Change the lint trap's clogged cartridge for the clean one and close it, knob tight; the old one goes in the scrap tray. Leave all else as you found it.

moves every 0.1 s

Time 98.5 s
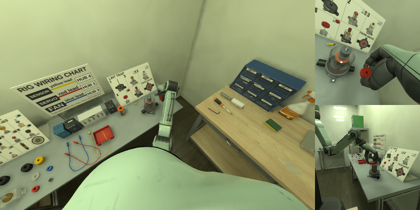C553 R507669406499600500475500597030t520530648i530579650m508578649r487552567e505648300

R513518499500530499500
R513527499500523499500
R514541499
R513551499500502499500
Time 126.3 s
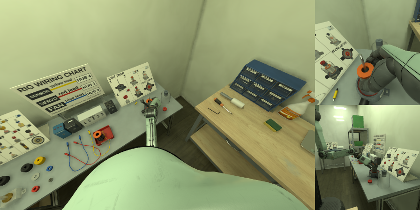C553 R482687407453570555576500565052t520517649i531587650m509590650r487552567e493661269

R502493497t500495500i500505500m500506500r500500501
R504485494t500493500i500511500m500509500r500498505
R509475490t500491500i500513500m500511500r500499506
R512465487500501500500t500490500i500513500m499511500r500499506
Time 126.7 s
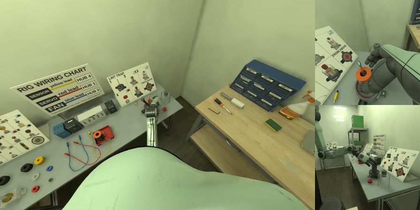C553 R485679404454570555577500564072t520509649i531600650m509600650r487551572e494661267

R512458489500504501500t500490500i500512500m499511500r500499506
R512456495500506501500t500489500i500511500m500511500r500498505
R519460503501509500500t500489500i500511500m500511500r500498505
R528468510501510500500t500489500i500511500m500511500
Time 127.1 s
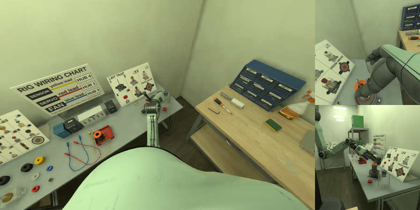C553 R492661403460569561583500555100t520495649i531614650m508614650r487548579e494661270

R536483516500510500500t500490499i500507501m500511500
R540496520500509500500i500509499m500510500
R541506522501508500500
R539512522501508500500
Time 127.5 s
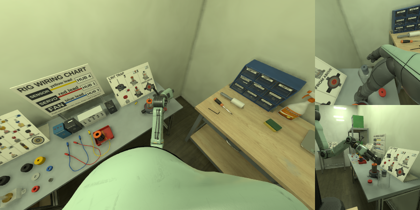C553 R510660412467568566590500544115t520487648i531625649m508626650r487548580e496659278

R535521520501509500500
R529529517501509500500
R520538511501509500500
R511540506501509500500
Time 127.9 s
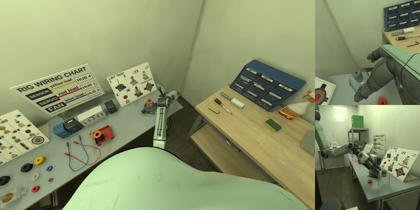C553 R522674419476567570595501532115t520487648i531625649m508626650r487548580e498657283

R504527502
R500510501
hold
hold
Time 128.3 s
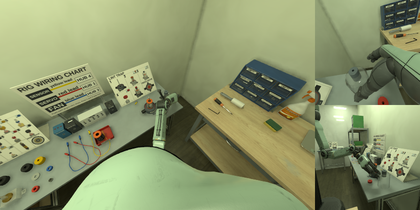C553 R523679419478567571596500530115t520487648i531625649m508626650r487548580e498657282

R497511511
R495522522
R495524522
R495520518
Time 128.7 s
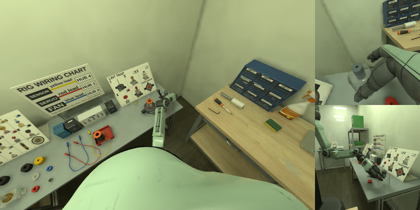C553 R521687427478567571595500530115t520487648i531625649m508626650r487548580e498655288

R495517515
R495515513
R497509508
R499503503
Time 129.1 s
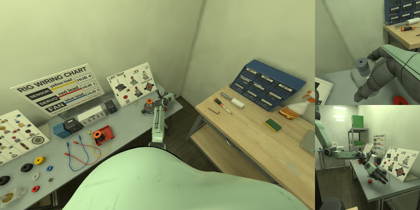C553 R519692432478567571595500530115t520487648i531625649m508626650r487548580e498652294

hold
hold
hold
hold
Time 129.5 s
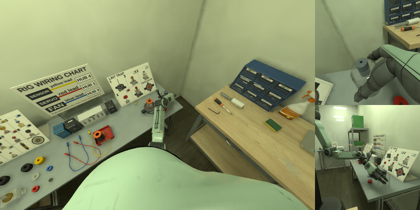C553 R519692432478567571596500530115t520487648i531625649m508626650r487548580e498652294

Rt500507501i500497501m500496500
Rt500511501i500493501m500493500
Rt500513501i500490501m500490500
Rt500511500i500490500m500489500
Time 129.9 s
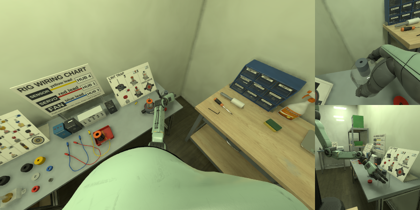C553 R519692432478567571596500530098t520499649i531616651m508617650r487548580e498652294

Rt500505500i500491500m500489500
Rt499500500i500499500m500501500
Rt500507501m500501500r500500499
R500500500t500517501i500498501m500498500r500500496
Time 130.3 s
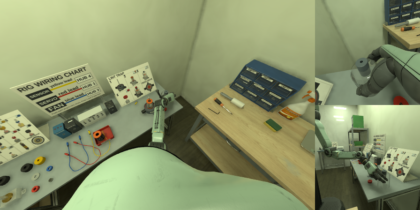C553 R519692432478567571596500530092t519503649i531614650m508614650r487548579e498652294

Rt501521500i499493501m500492499
Rt501517500i499490501r500500496
Rt501517500i499488501m500490500r500500497
Rm500490500r500500497
Rt500518500r500500497
Rr500501497
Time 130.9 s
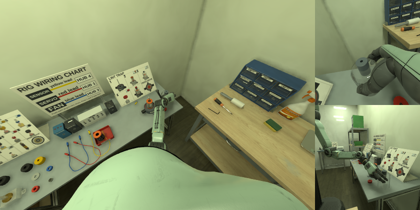C553 R519692432478567571596500530089t520505649i531613650m508613650r487548573e498652294

R500497500
R500478500500498500500r500501497
R500457500501495500500
R499447499501494500500
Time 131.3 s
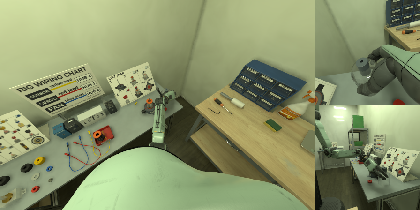C553 R519683432475567570594500533089t519505649i531613650m508613650r487549569e498653293

R496447496500494500500r500502498
R490449493500493500500
R485452490500493500500
R479456486500493500500
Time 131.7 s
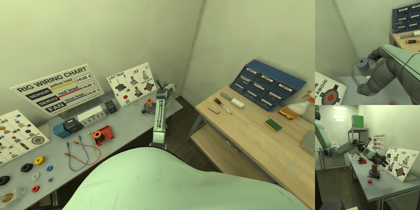C553 R515661429469567568591500542089t519505649i531613650m508613650r487551567e499653293

R474459482500493500500
R469464478500493500500
R467468477500494500500
R466470477500494500500
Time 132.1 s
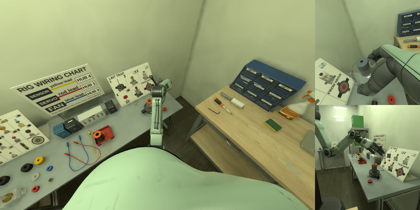C553 R502645420463567565587500550089t519505649i531613650m508613650r487551567e496654291

R465471477500493501500
R464473476500493501500
R466479476499493500500
R474505481499492500500
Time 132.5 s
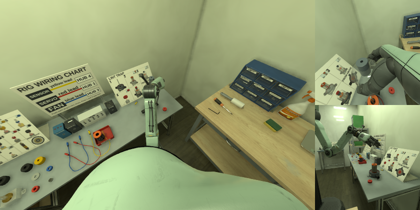C553 R487633409457567561582500558089t519505649i531613650m508613650r487551567e492655289

R483528489500491500500
R492525495500494501500
R499509499
R501501500
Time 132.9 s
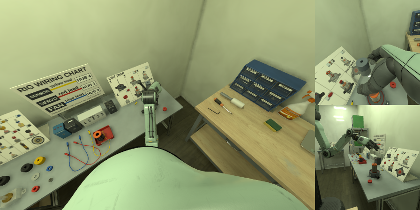C553 R482642406452567557577500564089t519505649i531613650m508613650r487551567e492657282

Rt502518500
R500503499
R499520500
R499538500
